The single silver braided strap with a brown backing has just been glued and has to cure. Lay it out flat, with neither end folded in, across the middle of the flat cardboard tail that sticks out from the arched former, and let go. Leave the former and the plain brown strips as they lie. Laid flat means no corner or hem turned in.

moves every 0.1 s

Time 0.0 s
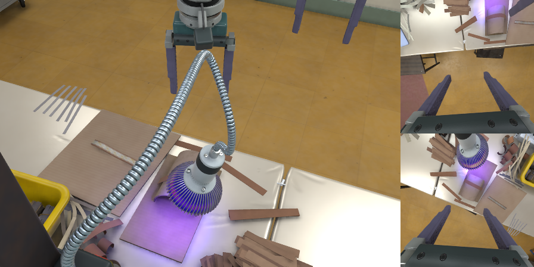C547 R503612381500600500400500505080e454547406 L559596403500600500407500537080e610538424

hold
R498501501500502500500
R495503502500505501496
R490506503499509501500
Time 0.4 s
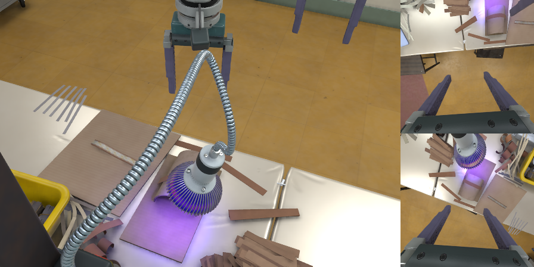C547 R502613382500600500400500507080e453547407 L559596403500600500407500537080e610538424

R487508504499513502493
R483511505499517503500
R480512506498520503496
R478513507498521503500
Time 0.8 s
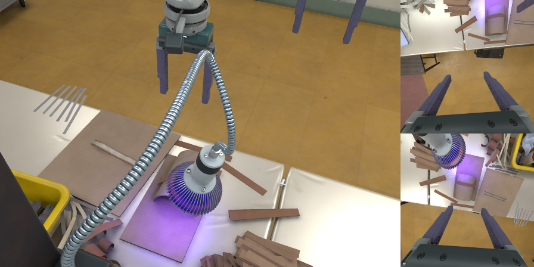C547 R495617384496600498405497531069e450545409 L559596403500600500407500537080e610538424

R478513507498521503497
R479513506499521503500
R478513507499521503497
R478513508498521503500
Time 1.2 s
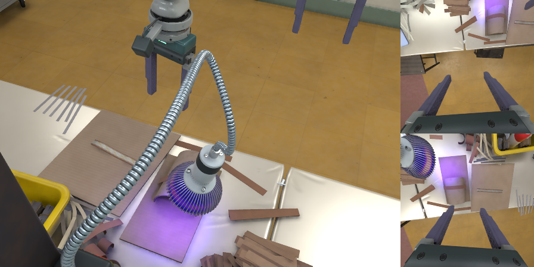C547 R487622386492600498418494557063e447542412 L559596403500600500407500537080e610538424

R478513508498521504496
R479513507498521504500
R479513507499522503497
R479513507499521503500
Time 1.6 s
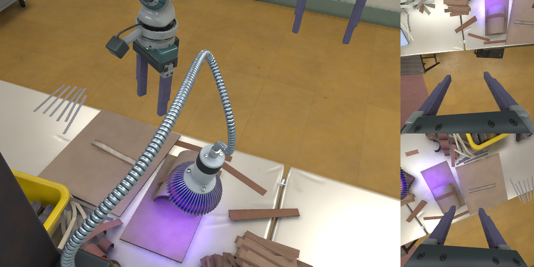C547 R480627389487599499435493576056e445541415 L559596403500600500407500537080e610538424

R478513507498521503496e497501509
R479513508498521503500e498503510
R478513508498521503497
R478513508499521503500
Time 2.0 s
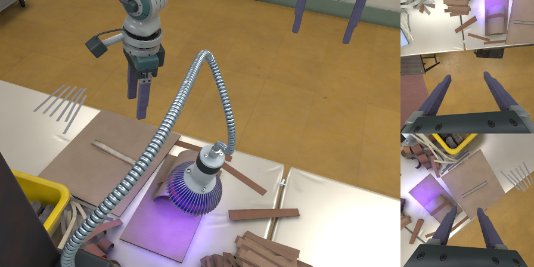C547 R470633392483599501462493592049e444541418 L559596403500600500407500537080e610538424

R479513508499521503497
R479513508499521504500
R479513507498521504496
R479513508498522504500
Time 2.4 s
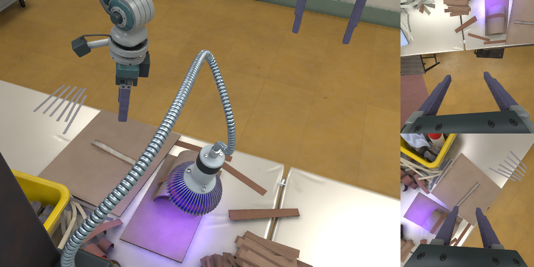C547 R463637395480598504487493599042e444543421 L559596403500600500407500537080e610538424

R479513508498522503497
R479513508498521503500
R479513508498521503497
R479513508498521503500
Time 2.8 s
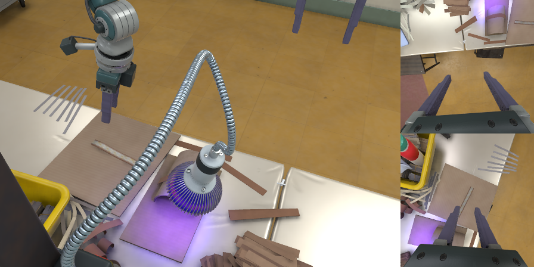C547 R454643398478597509520496598036e444545425 L559596403500600500407500537080e610538424

R479513508499521503497
R480512508499520503500
R482511507499518503500
R485509506499515503500
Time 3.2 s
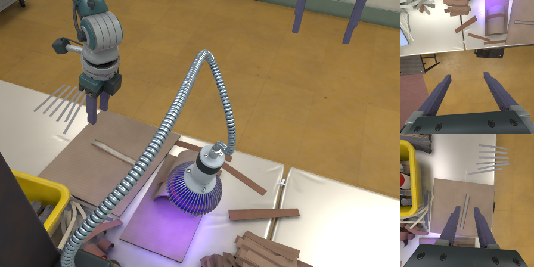C547 R447647401477596513542498591033e446548427 L559596403500600500407500537080e610538424

R489506503499511502500
R494504502499506501500
hold
hold
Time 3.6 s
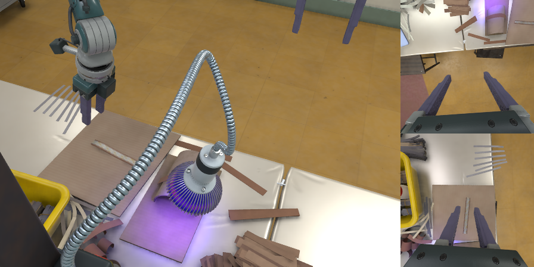C547 R444649402477596514551500586033e446549428 L559596403500600500407500537080e610538424

hold
L500501500
R500505500e501507502 L500505500e500505500
R500513500e501515502 L500513500e500513500
R500522500e502523501 L500522500e500521500
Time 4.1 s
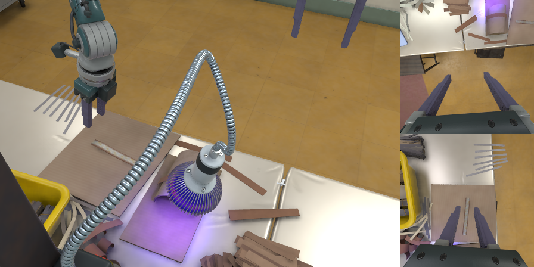C547 R444651402477596515551499586033e447552429 L559598403500600500407500537080e610540424

R500528499e503527500 L500528500e500525501
R500528499e503527500 L500528500e500525501
R500524500e501524500 L500524500e500524500
R500522500e499522500 L500522500e500523500
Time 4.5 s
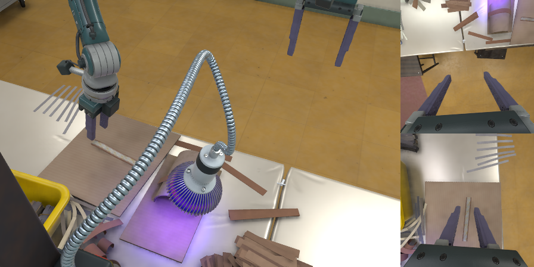C547 R444662402476596514551500586033e448562429 L559610403500600500407500537080e610550424

R500522500e499522500 L500522500e500523500
R501521500e499522500 L500521500e500522500
R500515500e496517500 L500515500e500519499
L500507500
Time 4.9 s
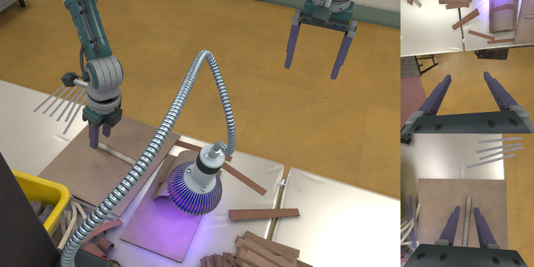C547 R444670402476596514551500586033e447570429 L559617403500600500407500537080e610558424

hold
R500500500
hold
hold
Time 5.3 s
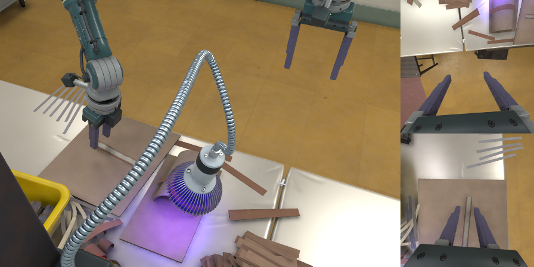C547 R444670402476596514551500586033e447571429 L559617403500600500407500537080e610559424

hold
R500502500
R501504500500501500500
R502506500
R502506500
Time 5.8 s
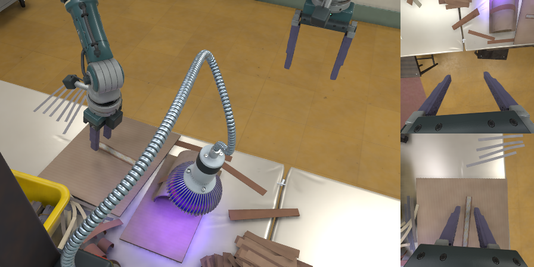C547 R445671402477596515552500586033e447572429 L559617403500600500407500537080e610559424

R502506501
R502506501
R501507501
R500507501
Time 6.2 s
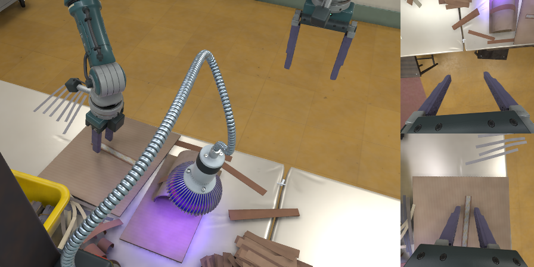C547 R445674402477596515552500586033e449574429 L559617403500600500407500537080e610559424

R500507500
R500506500
R500506500
R500506500
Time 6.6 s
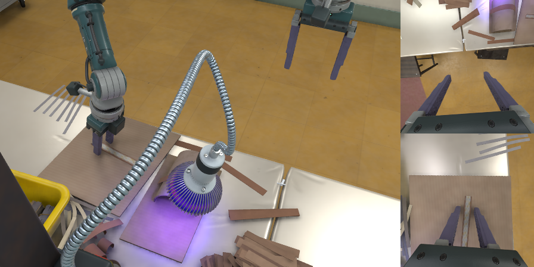C547 R445676403477596515552500586033e450576429 L559617403500600500407500537080e610559424

R500507499
R500507500
R500500500
hold
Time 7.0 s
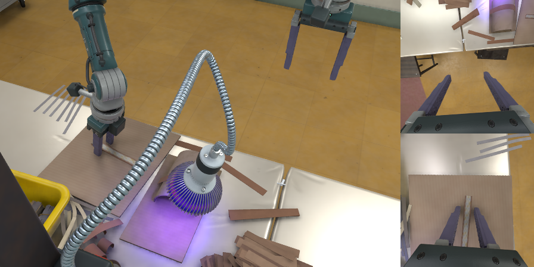C547 R445676402476596514552500586033e451576429 L559617403500600500407500537080e610559424

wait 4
R500500500500500500483
hold
hold
hold
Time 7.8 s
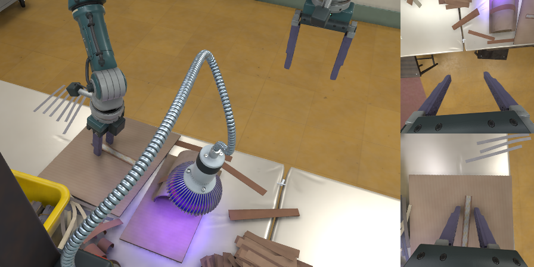C547 R445676402477596514552500586030e451576429 L559617403500600500407500537080e610559424

hold
hold
hold
hold
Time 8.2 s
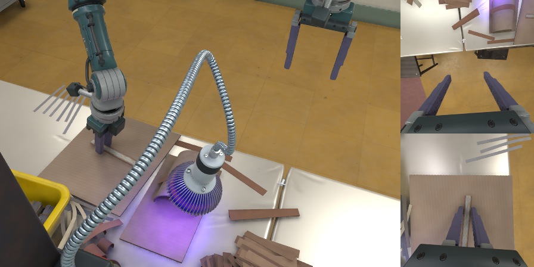C547 R445676402477596514552500586019e451576429 L559617403500600500407500537080e610559424

R500498500500501500495
R500494500
R500485501
R500474500
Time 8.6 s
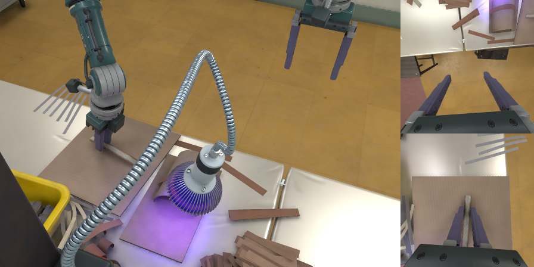C547 R445673402477596514552500585017e449574429 L559617403500600500407500537080e610559424

R499468500
R500468500500500500496
R500476500500500500509
hold
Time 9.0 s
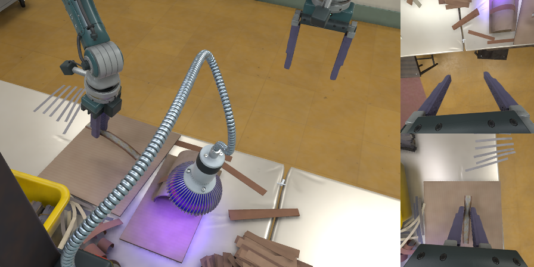C547 R445662402476596514552500585017e443564429 L559617403500600500407500537080e610559424

R500497500
hold
hold
R500500500500500500497
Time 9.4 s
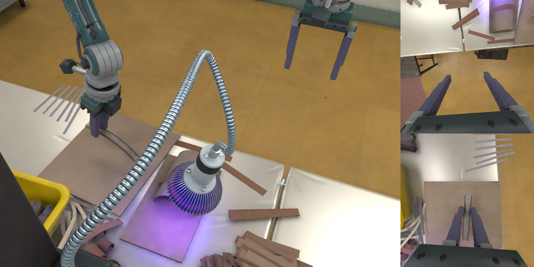C547 R445661402477596514552500585018e443563428 L559617403500600500407500537080e610559424

hold
hold
hold
hold
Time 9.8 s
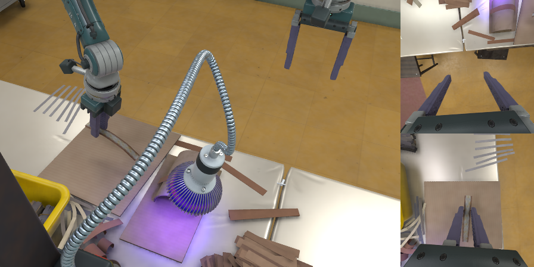C547 R445661402477596514552500585018e443563428 L559617403500600500407500537080e610559424

hold
hold
R502499492498499499500
R504499482496498499500
R506498469493496498500
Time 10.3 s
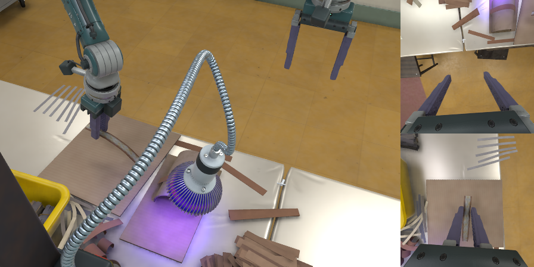C547 R446661399477597512551502586018e443564428 L559617403500600500407500537080e610559424

R508498460490495497500
R511497451488494497500
R513497445487493496500
R516498444487493496500
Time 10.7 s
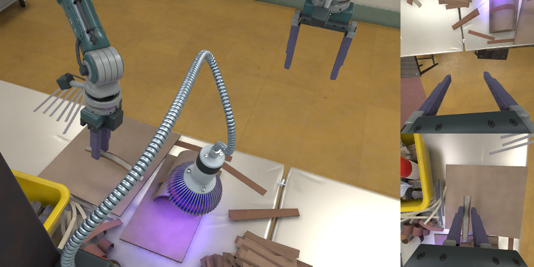C547 R450660382481598496545512588018e445566424 L559617403500600500407500537080e610559424

R519500447487494496500
R524503452488495497500
R528506457490495498500
R532510465493496498500
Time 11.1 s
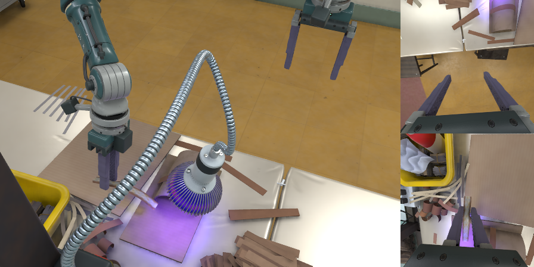C547 R458661363486597480539524589018e451573419 L559617403500600500407500537080e610559424

R535513473495497498500
R536515479496498499500
R533516483496498499500
R524517488
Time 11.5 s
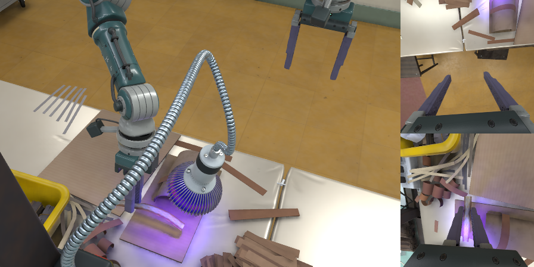C547 R472667354488596474537528589018e461582414 L559617403500600500407500537080e610559424

R515517493
R508516497
R504513499
R502508499
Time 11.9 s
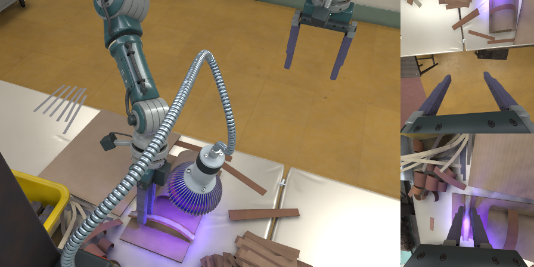C547 R476672352489596473536529589018e468585412 L559617403500600500407500537080e610559424

hold
hold
hold
R499500501500500500509
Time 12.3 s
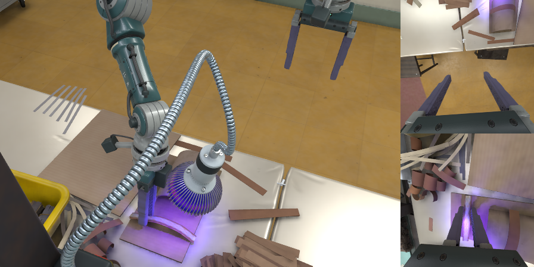C547 R476674352489596473536529589018e469586412 L559617403500600500407500537080e610559424

hold
R500500500
hold
hold
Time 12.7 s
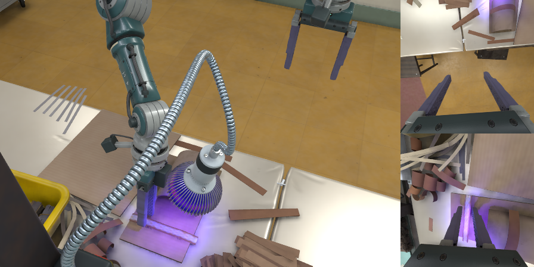C547 R476674352489596473536529589027e469586412 L559617403500600500407500537080e610559424

hold
R500499501
R499493503
R496485507500500501505
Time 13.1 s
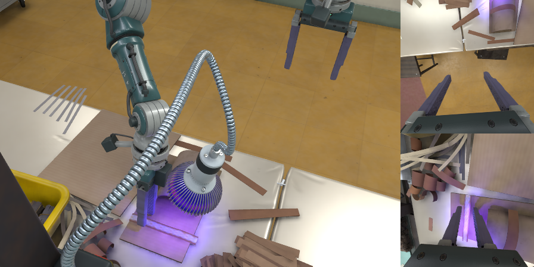C547 R476673352489596473536529589027e468585412 L559617403500600500407500537080e610559424

R490476515
R483471523500501501511
R475470532500501501500
R470471536500501501510
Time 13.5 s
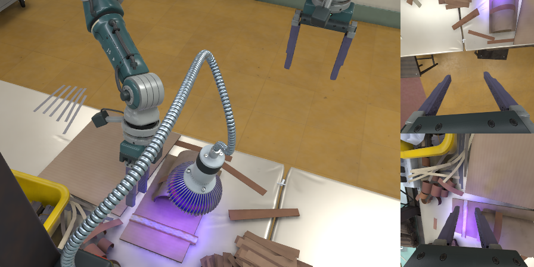C547 R472664358488595473537530588037e455578419 L559617403500600500407500537080e610559424

R470473536501500501500e465463523
R472475532501500501500e472464519
R479481524501500501500e480470513
R486487517e487478508
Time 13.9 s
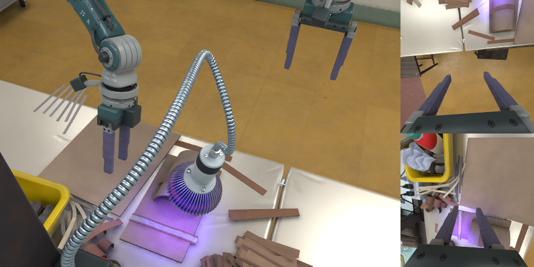C547 R460653372486595473536530588043e443565427 L559617403500600500407500537080e610559424

R493493508e494488504
R497498504500501501503e498495501
Re500499499
R500500500500500500500
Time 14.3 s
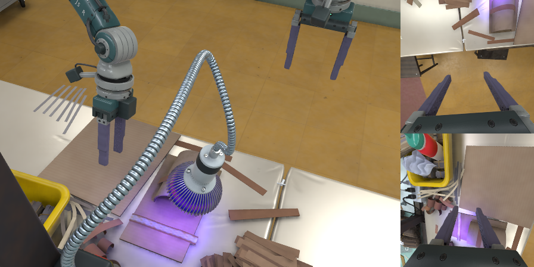C547 R458651375485595473537530588045e442562428 L559617403500600500407500537080e610559424

hold
hold
hold
hold
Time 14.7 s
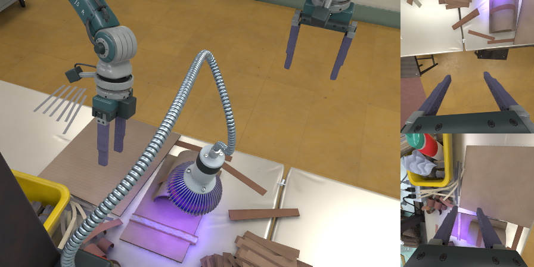C547 R458651374486595473536530588046e442561428 L559617403500600500407500537080e610559424

hold
hold
hold
hold
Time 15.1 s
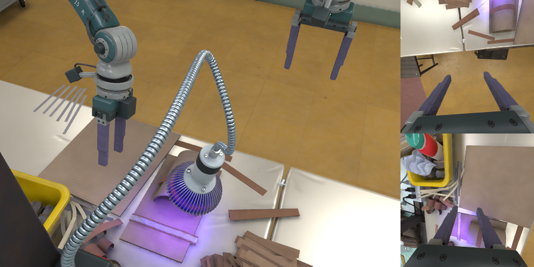C547 R458651374486595473536530588046e442561428 L559617403500600500407500537080e610559424

hold
hold
hold
hold
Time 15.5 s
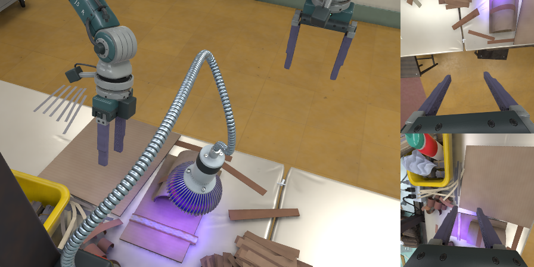C547 R458651374486595473536530588046e442561428 L559617403500600500407500537080e610559424

hold
hold
hold
hold
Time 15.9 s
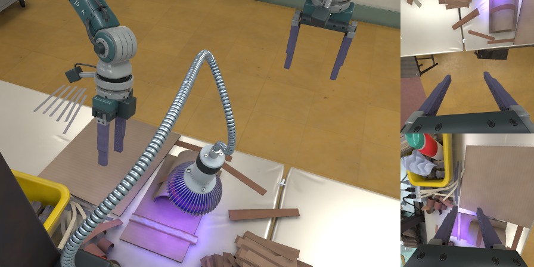C547 R458651374486595473536530588046e442561428 L559617403500600500407500537080e610559424

done
